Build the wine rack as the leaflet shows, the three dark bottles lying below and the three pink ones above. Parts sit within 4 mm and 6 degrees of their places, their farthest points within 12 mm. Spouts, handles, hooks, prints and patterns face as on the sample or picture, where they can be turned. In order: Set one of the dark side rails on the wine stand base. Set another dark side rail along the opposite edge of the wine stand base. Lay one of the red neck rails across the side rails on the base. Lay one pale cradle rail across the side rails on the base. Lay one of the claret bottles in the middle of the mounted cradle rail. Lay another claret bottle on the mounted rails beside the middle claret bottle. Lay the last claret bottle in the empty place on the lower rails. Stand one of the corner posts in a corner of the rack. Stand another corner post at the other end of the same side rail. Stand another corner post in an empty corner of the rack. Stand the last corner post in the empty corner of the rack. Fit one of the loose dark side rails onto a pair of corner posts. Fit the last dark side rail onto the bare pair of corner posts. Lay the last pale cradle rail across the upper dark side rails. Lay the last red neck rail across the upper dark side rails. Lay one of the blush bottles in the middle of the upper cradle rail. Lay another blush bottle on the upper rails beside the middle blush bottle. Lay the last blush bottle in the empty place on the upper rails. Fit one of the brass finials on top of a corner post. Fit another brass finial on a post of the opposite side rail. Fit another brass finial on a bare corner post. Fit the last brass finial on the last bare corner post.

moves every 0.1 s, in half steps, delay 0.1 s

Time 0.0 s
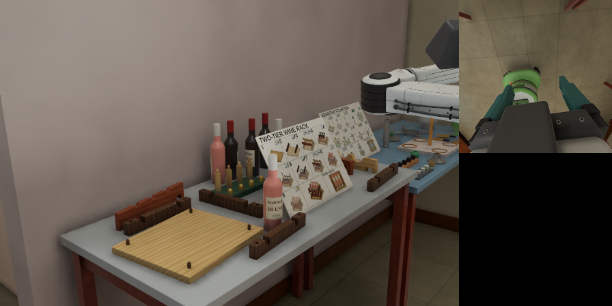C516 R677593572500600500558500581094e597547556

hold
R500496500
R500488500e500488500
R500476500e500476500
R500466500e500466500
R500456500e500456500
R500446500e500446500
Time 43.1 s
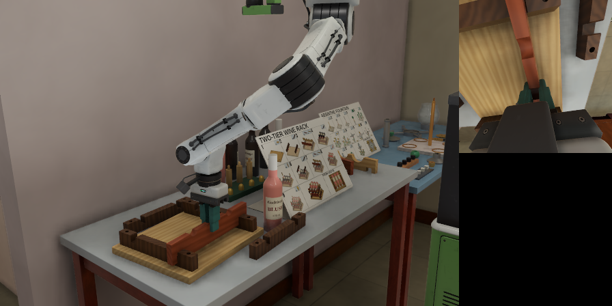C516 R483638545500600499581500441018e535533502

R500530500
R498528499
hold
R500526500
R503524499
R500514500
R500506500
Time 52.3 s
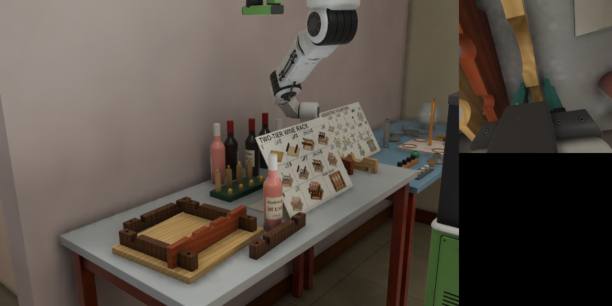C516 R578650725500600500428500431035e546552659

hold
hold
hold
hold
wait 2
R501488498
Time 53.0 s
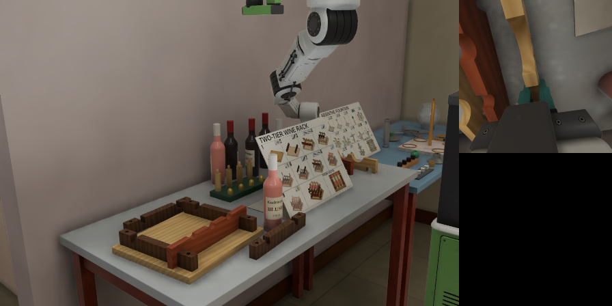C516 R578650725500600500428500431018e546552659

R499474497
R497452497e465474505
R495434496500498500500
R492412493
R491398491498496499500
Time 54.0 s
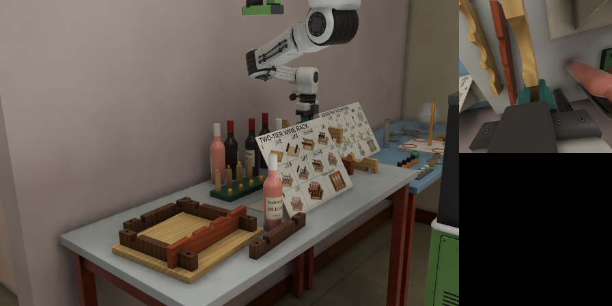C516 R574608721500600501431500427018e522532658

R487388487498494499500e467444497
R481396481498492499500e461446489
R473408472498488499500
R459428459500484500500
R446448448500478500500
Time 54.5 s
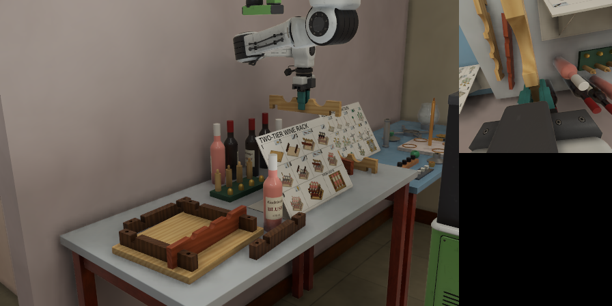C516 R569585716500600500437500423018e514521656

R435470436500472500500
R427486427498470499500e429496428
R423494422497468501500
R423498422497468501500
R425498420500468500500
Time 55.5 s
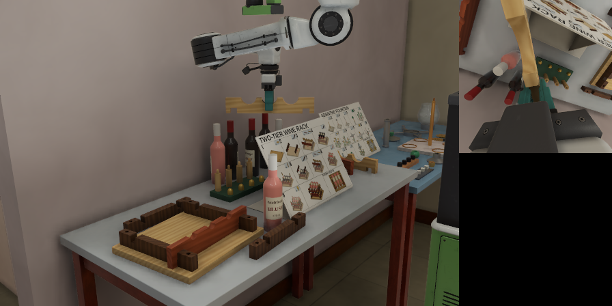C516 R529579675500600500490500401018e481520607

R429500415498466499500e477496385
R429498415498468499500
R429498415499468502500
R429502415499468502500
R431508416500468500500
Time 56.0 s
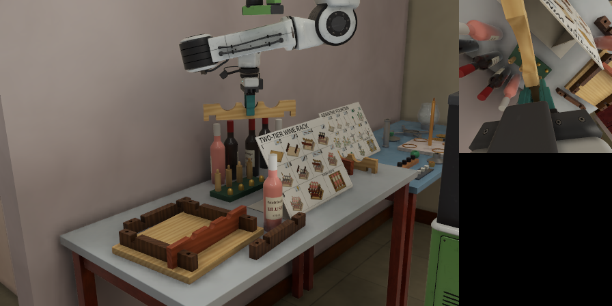C516 R512580655500600500517500401018e478520583

R435516417498468499500
R439526418500470500500e525506394
R440536421500470500500e530508403
R440544421500472500500e535512406
R442550422500472500500
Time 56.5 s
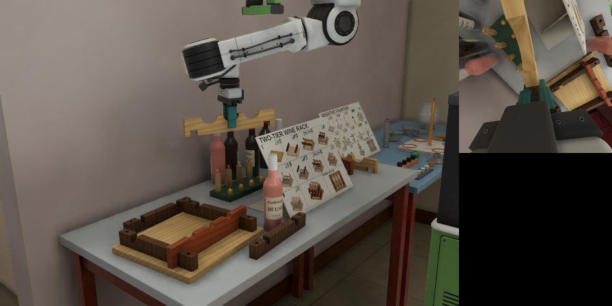C516 R494588631500600500546500411018e485523549

R442554422499472502500
R444554422500472500500
R444554420500472500500
R444552420500472500500
R446552421499472502500
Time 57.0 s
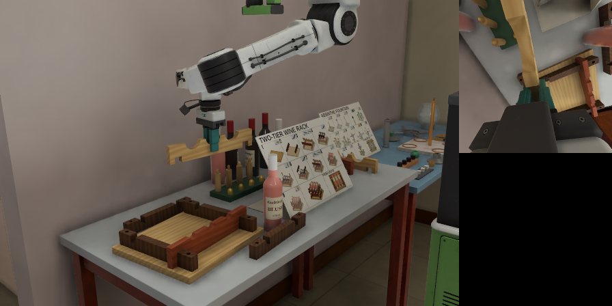C516 R479602611500600501567500425018e497529531

R447552419497472501500
R447552419500476500500e535512465
R449552420500480500500
R449554420499486502500
R449554420499492502500
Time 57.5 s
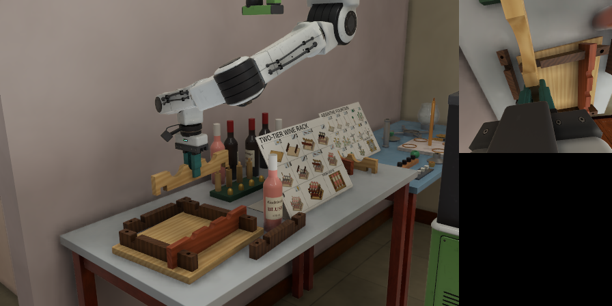C516 R466617590500600500580500440018e506534522

R449552418
R453550421500498500500
R458542431
R466534444
R475524460
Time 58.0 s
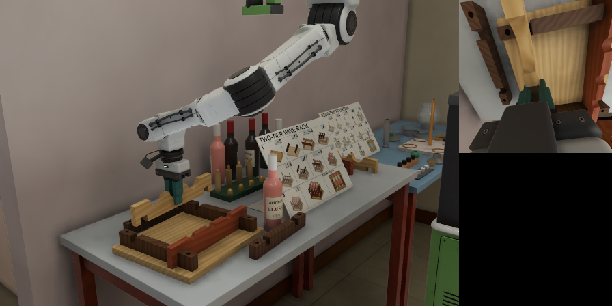C516 R455628572501600500581500441018e510538520

R485514474
R493506489
R499500497
hold
hold
hold
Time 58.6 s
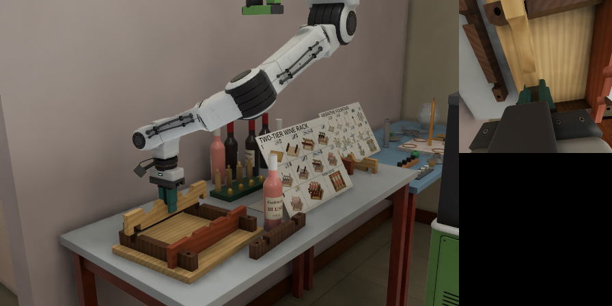C516 R452631567500600500581500442018e511540520

R500502500
R500506500e495498503
R501512503499500502500
R500514500
R502518501
R500522500
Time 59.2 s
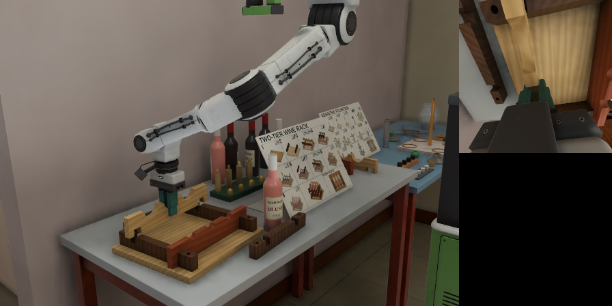C516 R452635567499600500581500442018e511541521

R499526502
R500528500
R500526500
R500520500
hold
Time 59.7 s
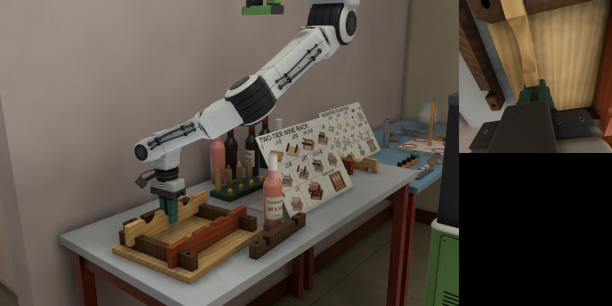C516 R452641568500600500581500441018e511544524

hold
R501500498498500499500
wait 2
R500512500
R501526498
R501534498
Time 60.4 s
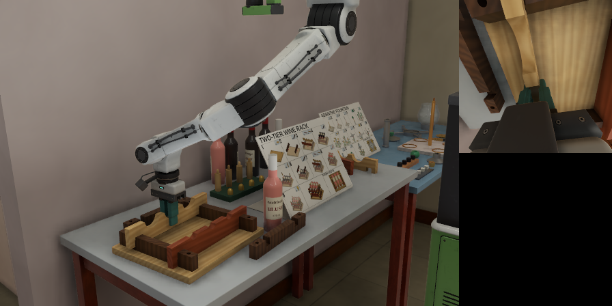C516 R452642568499600500581501441018e511545524

R501532498
R500526500
hold
R503524499
R503522499
R503514499
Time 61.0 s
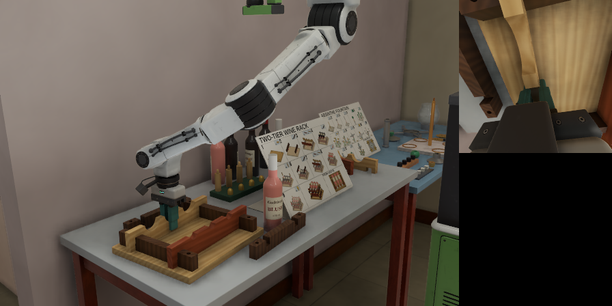C516 R452645568499600499581500441018e511547526

R500504500
R500502500
hold
hold
R500502500500500500512
R499500502
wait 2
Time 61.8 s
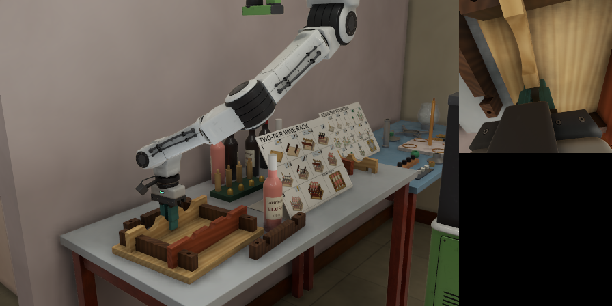C516 R452645568499600499581500441018e511547525

hold
hold
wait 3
R500488500
R500474500e497480489
R501452498e498468480
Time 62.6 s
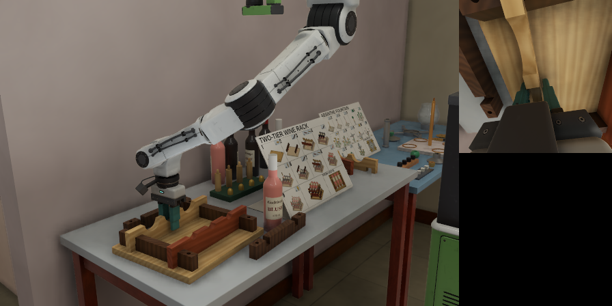C516 R452644568499600499581500441030e511545525

R501438498e499462477
R500428500
R500430500
R499444502
R500462500
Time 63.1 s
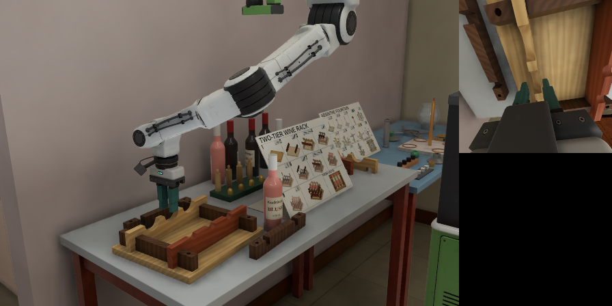C516 R452627567499600499581500441030e511536519

R502484501
hold
R500500500
hold
hold
B500503500
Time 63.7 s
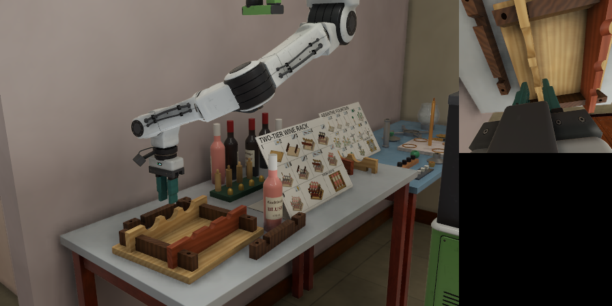C516 R452624568499600499581500441030e511535518

B500510500
R500500500 B499520500
B498529500
B498536500
B498541500
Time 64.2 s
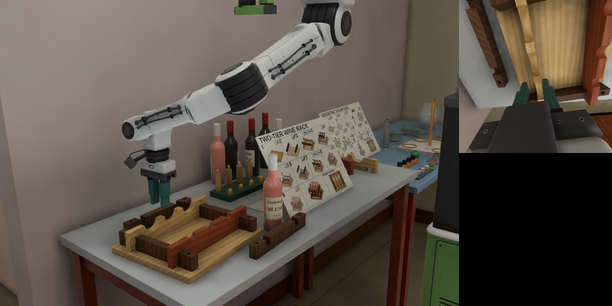C516 R444624558499600499581500441030e503535509

B498542500
B498540500
B498535500
B498528500
B499518500
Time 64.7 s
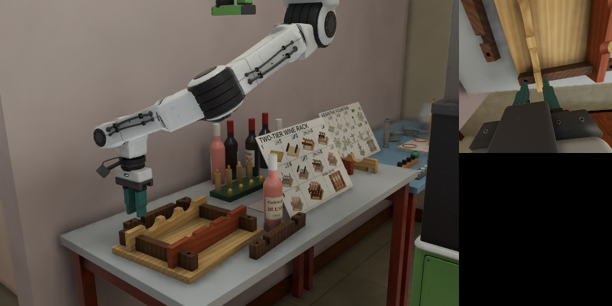C516 R432624543499600499581500441030e492535496

B500508500
hold
hold
hold
R505498510500502500517
R512494521500506500500
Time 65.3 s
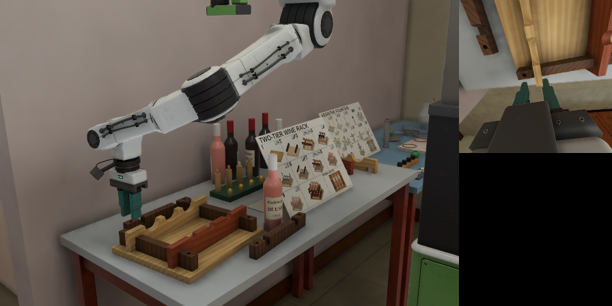C516 R431624541499600499581500441030e489535492

R522488541497512501500
R530484556497518503500
R542480577497522503500
R548478590497526503500
R552476597497528503500e461488534
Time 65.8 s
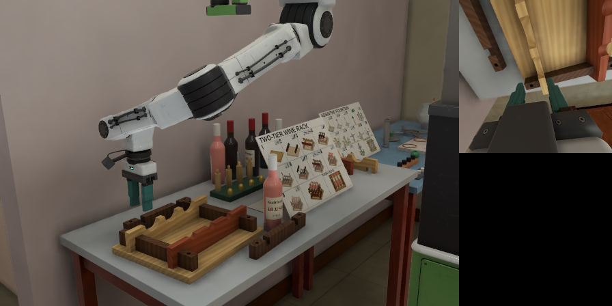C516 R438620556497600497572500430047e485533495

R552474597497528503500
R552474597497528503500
R551474599497530503500
R551474599497530503500
R551474599499528504500
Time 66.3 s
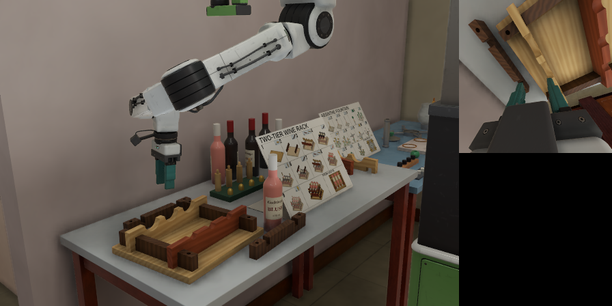C516 R450615578493600495553500415047e476532505

R553474600499528504500
R553476600499528504500
R551476599499530504500
R551474599499530504500e463492599
R551474599499528504500e467490605
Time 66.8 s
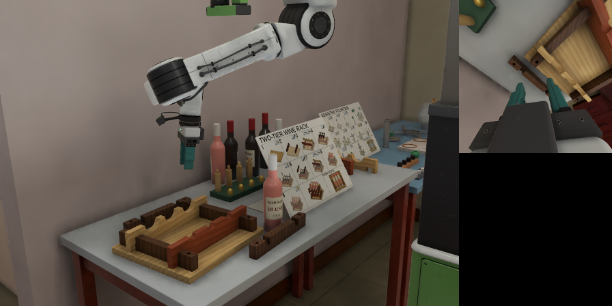C516 R465607607488599496527500404047e463531531

R551474599498528506500
R551474599500528506500
R551474599501528504500
R551474601501528504500
R553474602501530504500
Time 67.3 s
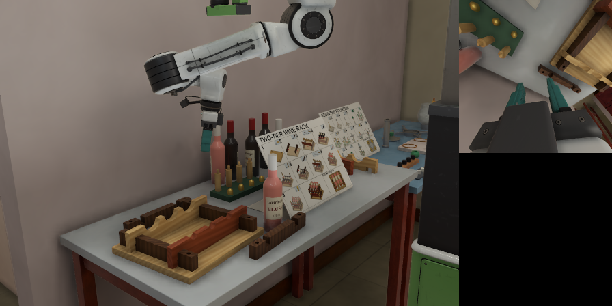C516 R477601630483599499504500400047e459530554

R553474600501530504500
R553474600501530504500e515482608
R551474599503528505500e522480606
R551474601503528505500e527480602
R553476600503528505500e533482597
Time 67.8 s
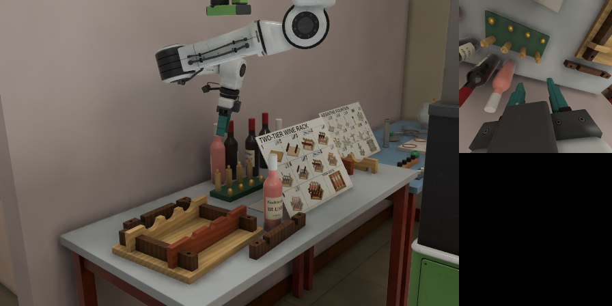C516 R492594659479598505476499403047e463525589

R553474602503530505500e538480595
R553474600503530505500e544482590
R553476602503528505500e547480585
R553480602505528504500e553482583
R553484602505530504500
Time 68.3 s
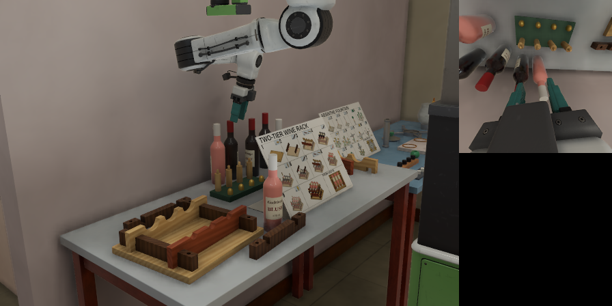C516 R505588686477597512451499413047e475520613

R554490602505530504500
R554494602504530506500
R554496602505530504500
R554500602505528504500e581492567
R553506602505528504500
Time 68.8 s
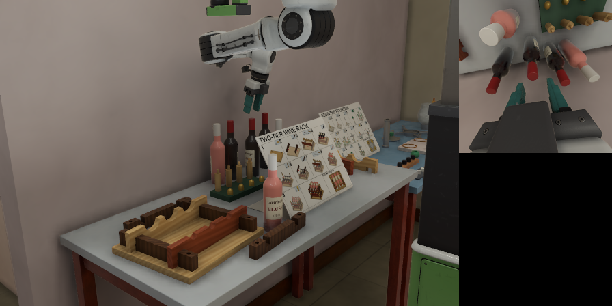C516 R520586713478595521430500429047e494519631

R550512597505528504500
R541520581504524501500
R534522564504518501500
R522522543504512501500
R513518525504508501500
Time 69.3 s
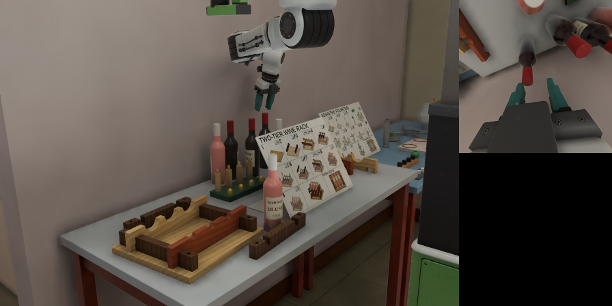C516 R531590734481594527417500445047e514521642

R503510511
hold
hold
hold
hold
hold
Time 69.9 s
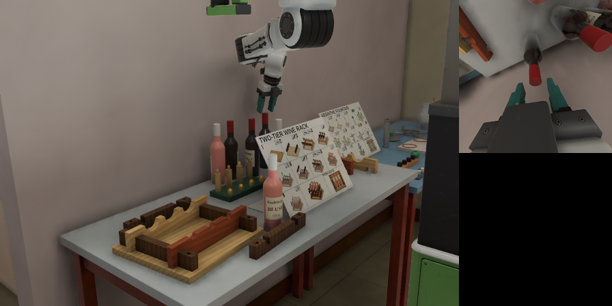C516 R532592736482594529416500446047e516521642

hold
R500500500
hold
R500500500
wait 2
R500510500
R500520500
R500532500499500502500
R500534500
R500528500
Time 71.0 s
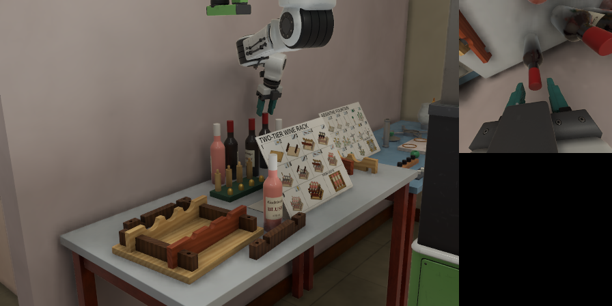C516 R532597736481594529416499446047e519524643

R500518500
hold
hold
hold
hold
hold
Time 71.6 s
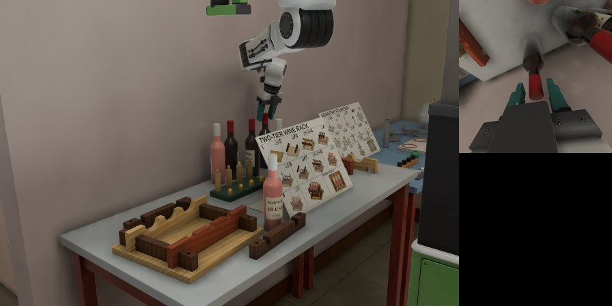C516 R532601736481594529416499446047e519526643

R500500500500500500460
R500500500500500500460
R500500500500500500460
hold
hold
R501498498500500500462
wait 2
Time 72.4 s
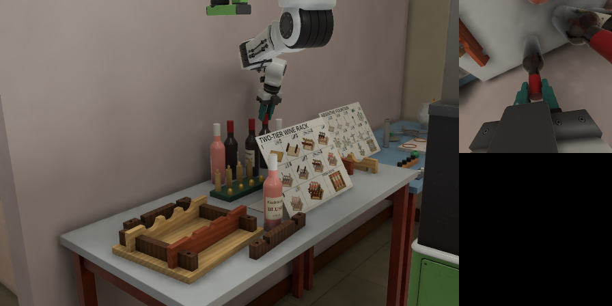C516 R532601736481594529416499446027e519526642

hold
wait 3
R500488500
R499476497
R496452492
R494432487e458460492
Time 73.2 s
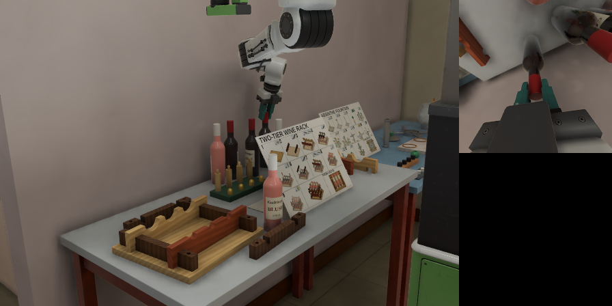C516 R532598736481594528416499446027e517524642

R492408485
R491396482
R489388477
R489388477
R489386477
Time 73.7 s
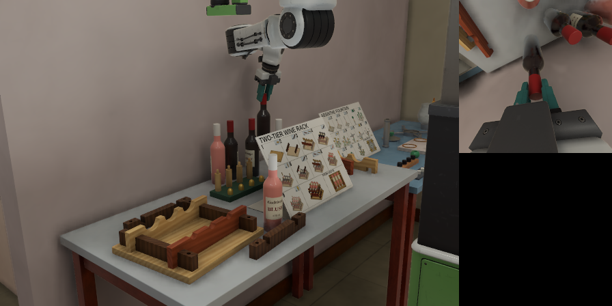C516 R529573731481594528416499446027e505511639

R490386478e468438487
R489386475e472434484
R488390473
R484404465500498500500
R479418455500496500500
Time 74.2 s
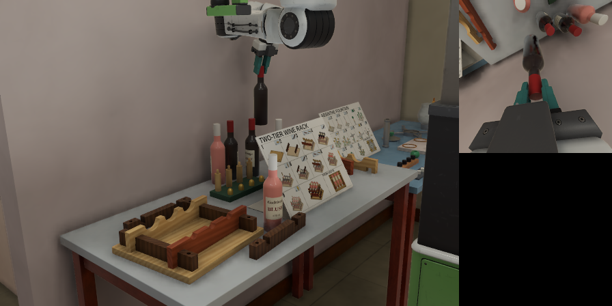C516 R526548725481594528416499446027e499498636

R472440438500490500500
R466460423500484500500e439476448
R461482409500478500500e435484442
R460496398500472500500e433492436
R461510394500470500500e439502437
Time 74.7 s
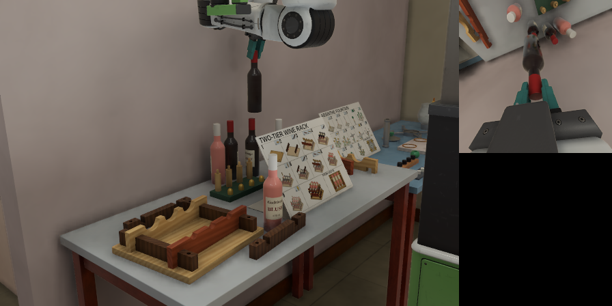C516 R518534706477594526423499436027e482491622

R463518395500468500500e443510437
R466530398498468499500e449516439
R468540401498470499500e454518441
R471550402498472499500e457520439
R473554403500472500500e463502439
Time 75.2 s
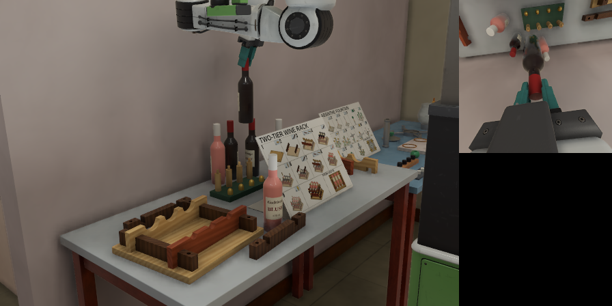C516 R509540682472594520441500419027e471493609

R478554402500472500500e466498438
R478554400498470499500e468512439
R480556401498472499500e470528439
R482554403498472499500e473534441
R484554402500472500500e478526440
